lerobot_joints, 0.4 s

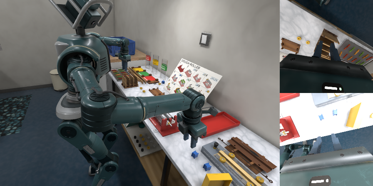R joints 86 76 -91 93 -92 74 3, 476 -445 145, 19 5 -98, 25 -97 0, 33. L joints 111 97 -109 139 -91 93 73, 271 351 176, 1 0 -100, -50 86 0, 25. Torso joints 405. Base. Camera 187 -844 597, 16 86 -48, 99 -16 4
{"right_j1.pos": 86.4, "right_j2.pos": 75.7, "right_j3.pos": -91.1, "right_j4.pos": 93.0, "right_j5.pos": -91.8, "right_j6.pos": 74.4, "right_j7.pos": 3.2, "right_grip.pos": 30, "left_j1.pos": 111.2, "left_j2.pos": 96.7, "left_j3.pos": -109.1, "left_j4.pos": 139.2, "left_j5.pos": -90.6, "left_j6.pos": 92.9, "left_j7.pos": 73.2, "left_grip.pos": 23, "t1.pos": 405.2, "forward.pos": 0.0, "left.pos": 0.0, "turn_left.pos": 0.0}

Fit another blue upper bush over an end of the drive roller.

{"right_j1.pos": 84.5, "right_j2.pos": 65.0, "right_j3.pos": -92.4, "right_j4.pos": 70.8, "right_j5.pos": -88.6, "right_j6.pos": 66.4, "right_j7.pos": -2.9, "right_grip.pos": 30, "left_j1.pos": 111.2, "left_j2.pos": 96.8, "left_j3.pos": -109.0, "left_j4.pos": 139.3, "left_j5.pos": -90.5, "left_j6.pos": 92.9, "left_j7.pos": 73.2, "left_grip.pos": 23, "t1.pos": 404.9, "forward.pos": 0.0, "left.pos": 0.0, "turn_left.pos": 0.0}
